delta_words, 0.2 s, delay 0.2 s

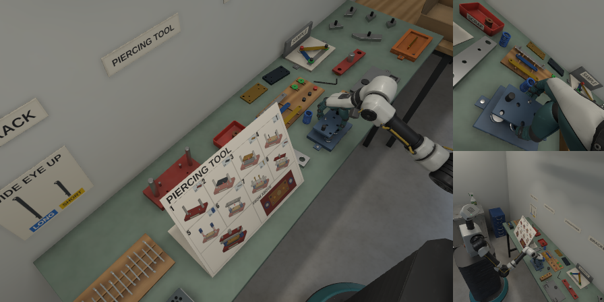R 349 860 733, 0 100 -2, -73 2 69, 62, tips 14 8 125, 23 84 125, 7 85 125, -10 43 55, -22 42 51. Base. Camera 917, -2 82 58, 100 2 0

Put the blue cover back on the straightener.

R down 1 away 1 tipaway 0 close 14t502530496i499483498m500486498r500500500l501499501 B500500500
